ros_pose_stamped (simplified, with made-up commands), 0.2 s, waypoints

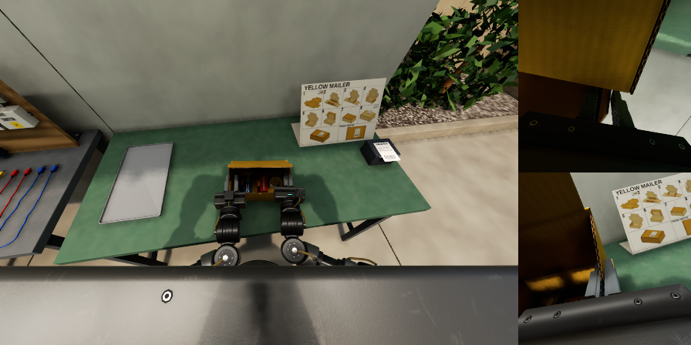R 508 -115 115, 100 -3 -1, -3 -100 -1, 3. L 486 107 114, 100 4 -2, -4 100 0, 22. Base. Head 0 56. Camera 121 -1 699, 56 0 -83, 0 -100 0
right_pose: {position: {x: 0.5082, y: -0.1153, z: 0.1149}, orientation: {x: 0.710, y: -0.014, z: 0.704, w: 0.007}}
right_gripper: {position: 0.0031}
left_pose: {position: {x: 0.4856, y: 0.1071, z: 0.1140}, orientation: {x: -0.016, y: 0.713, z: 0.013, w: 0.701}}
left_gripper: {position: 0.0222}
base: {forward: 0.0000, left: 0.0000, turn_left: 0.000}
head: {pan: -0.001, tilt: 0.978}

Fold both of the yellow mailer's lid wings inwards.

right_pose: {position: {x: 0.5083, y: -0.1145, z: 0.1132}, orientation: {x: 0.713, y: -0.011, z: 0.701, w: 0.011}}
right_gripper: {position: 0.0047}
left_pose: {position: {x: 0.4437, y: 0.1093, z: 0.1161}, orientation: {x: -0.010, y: 0.716, z: 0.013, w: 0.698}}
left_gripper: {position: 0.0622}
base: {forward: -0.0001, left: 0.0000, turn_left: 0.000}
